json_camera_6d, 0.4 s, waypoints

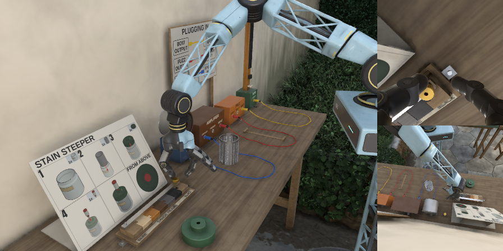R -33 176 1160, 3 92 40, 98 -11 18, 32, tips 0 -29 176, 30 125 157, 0 26 178, -30 125 157. Camera 690, -3 -92 -40
{"arm": {"position": [-0.033, 0.176, 1.160], "rotation": [-0.208, -0.386, 0.899, 0.978, -0.113, 0.177], "gripper": 0.032, "thumb": [0.000, -0.029, 0.176], "index": [0.030, 0.125, 0.157], "middle": [0.000, 0.026, 0.178], "ring": [-0.030, 0.125, 0.157]}}

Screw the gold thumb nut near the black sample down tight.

{"arm": {"position": [-0.049, 0.184, 1.143], "rotation": [-0.209, -0.386, 0.899, 0.977, -0.116, 0.177], "gripper": 0.028, "thumb": [0.000, -0.026, 0.175], "index": [0.030, 0.125, 0.157], "middle": [0.000, 0.025, 0.178], "ring": [-0.030, 0.124, 0.156]}}
